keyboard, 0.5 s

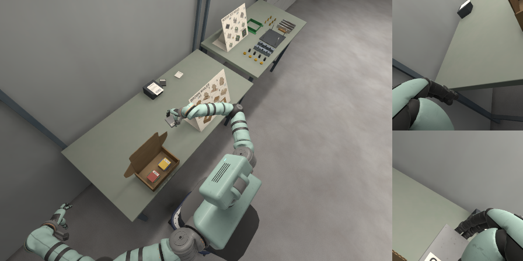R -37 978 606, -17 98 -13, -64 -1 77, 66, tips 13 -3 105, 18 76 106, 3 76 105. L -514 1082 76, 0 100 0, 14 0 -99, 81, tips 12 10 103, 18 -87 105, 3 -90 106. Base. Camera 2045, 10 87 48, 99 -11 0

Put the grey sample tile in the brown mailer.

R> d8 f16 s112 q3 x15 index 0 -1 -1
